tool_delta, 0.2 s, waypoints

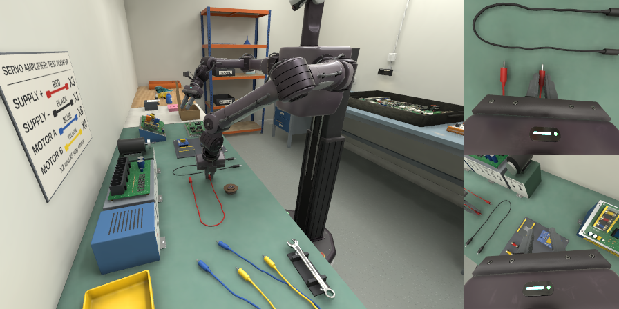R -252 279 1193, -41 74 -53, -79 0 61, 32. L -95 485 821, -12 92 37, 96 0 29, 11. Base. Camera 505, 0 43 91, 100 0 0

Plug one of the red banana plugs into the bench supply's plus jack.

R500500500500500500500 L503497474501500496489 B500500500
